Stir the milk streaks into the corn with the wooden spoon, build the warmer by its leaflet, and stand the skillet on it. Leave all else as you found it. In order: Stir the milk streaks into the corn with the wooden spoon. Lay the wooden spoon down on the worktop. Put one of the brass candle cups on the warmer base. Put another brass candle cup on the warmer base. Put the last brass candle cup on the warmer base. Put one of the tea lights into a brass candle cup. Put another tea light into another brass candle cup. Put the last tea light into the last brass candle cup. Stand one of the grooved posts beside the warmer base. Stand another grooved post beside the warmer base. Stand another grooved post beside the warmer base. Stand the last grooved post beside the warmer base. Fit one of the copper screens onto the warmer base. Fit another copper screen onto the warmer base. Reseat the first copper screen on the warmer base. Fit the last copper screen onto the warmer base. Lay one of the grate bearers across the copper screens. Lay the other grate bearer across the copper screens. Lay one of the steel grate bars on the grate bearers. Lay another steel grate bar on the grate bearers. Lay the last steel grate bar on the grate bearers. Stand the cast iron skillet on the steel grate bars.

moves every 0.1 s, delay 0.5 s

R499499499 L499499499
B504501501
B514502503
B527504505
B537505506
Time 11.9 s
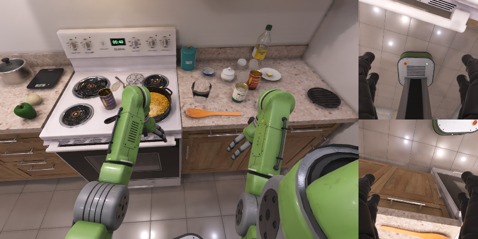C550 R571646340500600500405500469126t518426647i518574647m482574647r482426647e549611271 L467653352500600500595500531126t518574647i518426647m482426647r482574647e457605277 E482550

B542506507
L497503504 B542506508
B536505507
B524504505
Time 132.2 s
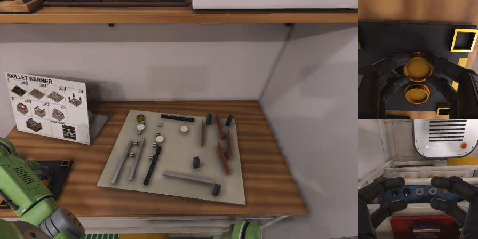C548 R549703268500600501400500499034t519475630i518525631m482525631r482475630e556627193 L365668314500600500502500400023t519519646i518480646m482479646r482521646e423623268 E500549

Lt500508500i500493500m500492501r500509501
Lm500491501r500509501
Lt500502500i500498500m500498500r500510502
Lr500504501
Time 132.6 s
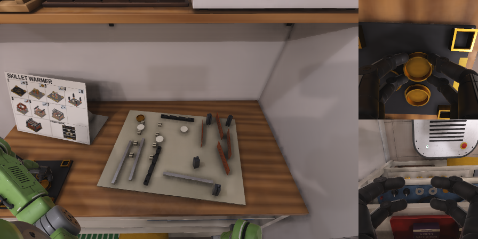C548 R549703268500600501400500499034t519475630i518525631m482525631r482475630e556627193 L364668314501600501501501400028t518522647i518477646m482477646r482522645e423623268 E500549

Lt500499500r500498501
Lm500500501r500496500
Lm500500501
hold
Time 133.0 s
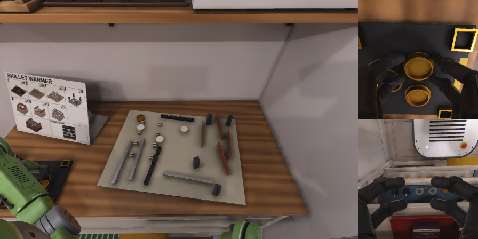C549 R549703268500600501400500499034t519475630i518525631m482525631r482475630e556627192 L365668314501600500501500400043t518530647i518471646m482471646r482530646e423623268 E500549

Lt500497500i500502501m500502501r500497500
Lt500495500i500504500m500505500r500494500
Lt500495500i500505500m500505500
Lt500495500i500505500m500506500r500494500
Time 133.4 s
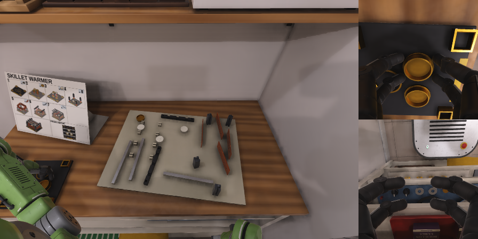C548 R549703268500600501400500499034t519475630i518525631m482525631r482475630e556627192 L365668314501600501501501400042t518529647i518471646m482472646r482530647e423623268 E500549

Lt500495500i500505500m500501500r500500499
Lt500495500i500505500
Lt500499499i500505500
Li500502500
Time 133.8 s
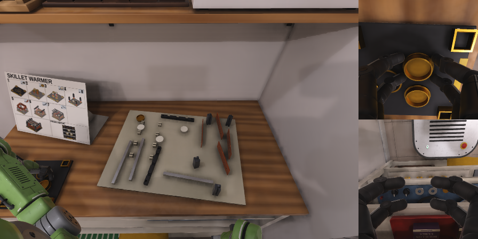C549 R549703268500600501400500499034t519475630i518525631m482525631r482475630e556627192 L365668314501600501501501400036t518525647i518473647m482474647r482526647e423623268 E500549

Lt500494498i500506498m500509498r500494499
Lt500489497i500511496m500515495r500487497
Lt500487496i500516494m500519494r500482495
L500500499t500492498i500512496m500513496r500488497
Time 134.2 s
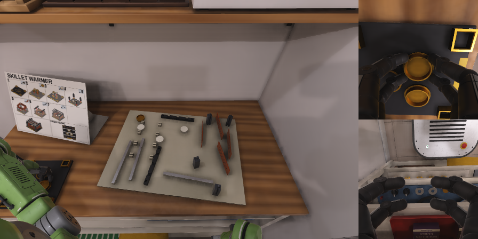C548 R549703268500600501400500499034t519475630i518525631m482525631r482475630e556627192 L365668314501600501501501400027t518521647i518478647m482475647r482525646e423623268 E500549

L499500499
Lt500492497m500514495r500487496
Lt500491497i500513495m500515495r500486496
Lt499495498i500508497m500510497r500490498
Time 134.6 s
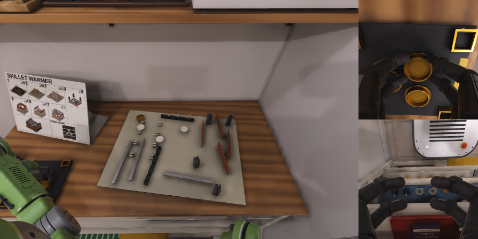C549 R549703268500600501400500499034t519475630i518525631m482525631r482475630e556627192 L365668314501600501501500400024t519519646i518479647m482476647r482525646e423623268 E500549

Lt499504500i500500499m500502499r500498500
Lt499509500i500493500m500496500r500503500
Lt500510501i500492500m500495500r500504500
Lt500508500m500494500r500505500
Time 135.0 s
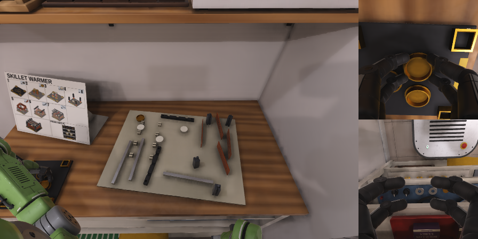C549 R549703268500600501400500499034t519475630i518525631m482525631r482475630e556627192 L364668314502600500501500400024t519519646i518479647m482476647r482525646e422623268 E500549

Lt500503500i500497500m500497500r500502500
Lt500500499m500497500
L501499500t500499500
Lm500497500
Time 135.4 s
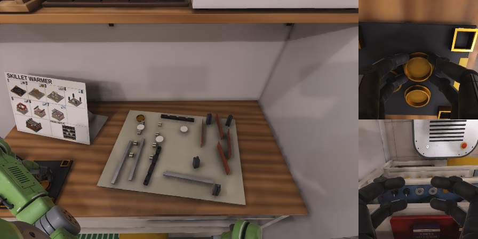C549 R549703268500600501400500499034t519475630i518525631m482525631r482475630e556627192 L364668314501600500501500400033t518525646i518476646m482475647r482525646e423623268 E500549

hold
hold
L502487501500501500500t500506500i500494500m500491500r500506500
L505475504500502501500t500507500i500493500m500488500r500507500
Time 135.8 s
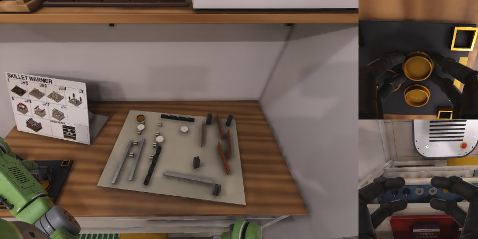C548 R549703268500600501400500499034t519475630i518525631m482525631r482475630e556627193 L364668314501600501501501400042t518529646i518471647m482472646r482529646e423623268 E500549

L512473513501507501500m500493500
L521479522501512501500t500502500m500499500
L529488531502516502500
L534496537502519502500
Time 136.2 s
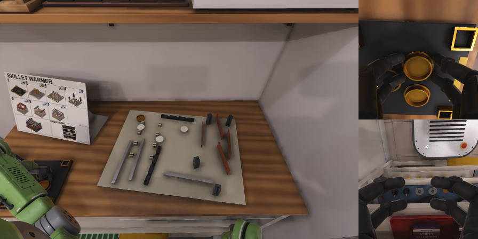C548 R550703268500600501400500499034t519475630i518525631m482525631r482475630e556627192 L364668314502600500501500400042t518529646i518471647m482471646r482529646e423622268 E500549

L537499540502520502500e514500512
L537499541503521502500e513499512
L536500539504521502500e512501512
L536499539504520503500
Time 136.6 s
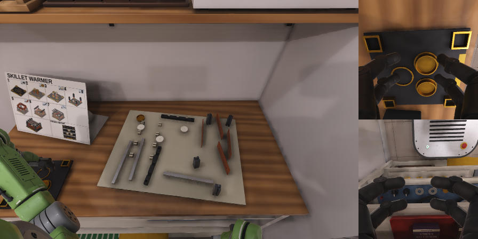C548 R550703268500600501400500499034t519475630i518525631m482525631r482475630e556627193 L370657321499600502488502401055t518535646i518465647m482463646r482535646e426619271 E500549

L536499540504520503500
L536499540504521502500
L536500539503521502500
L536500539504520503500
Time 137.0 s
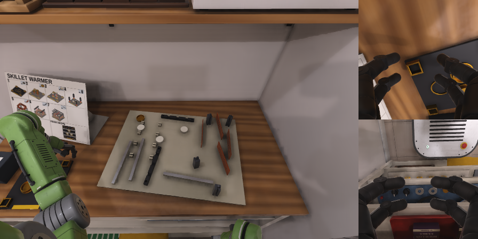C549 R549703268500600501400500499034t519475630i518525631m482525631r482475630e556627192 L386657339497600506459504409055t518535646i518465647m482464646r482535646e431619276 E500549

L536499539504520503500
L535499539504521502500
L535499539504521502500
L535499539505520502500
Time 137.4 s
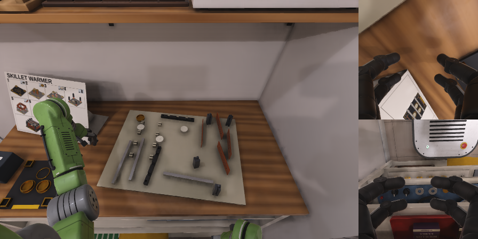C549 R549703268500600501400500499034t519475630i518525631m482525631r482475630e556627192 L401657356496599511433506426055t518535646i518465647m482464646r482535646e435618284 E500549

L535499539505520502500
L535499539504520502500
L535499539505521503500
L535500539505521503500
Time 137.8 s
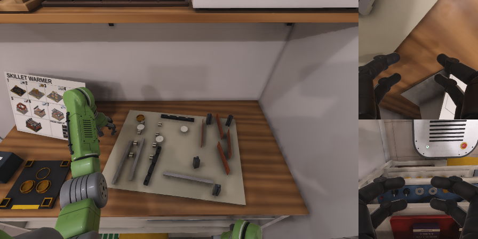C549 R549703268500600501400500499034t519475630i518525631m482525631r482475630e556627192 L417657374496599516413505451055t518535646i518465647m482464646r482535646e440616294 E500549

L533501537505519502500
L530503534505517501500
L522507525504513501500
L513509515503508501500
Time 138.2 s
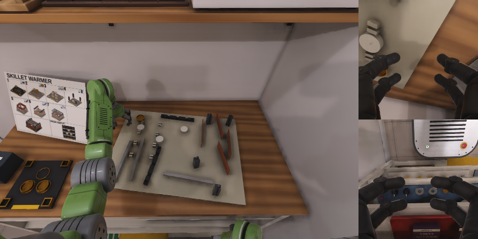C549 R549703268500600501400500499034t519475630i518525631m482525631r482475630e556627192 L432657392499598522402503479055t518535646i518465647m482464646r482535646e445611304 E500549

L505506507502504500500
hold
L499499499501500500500
hold
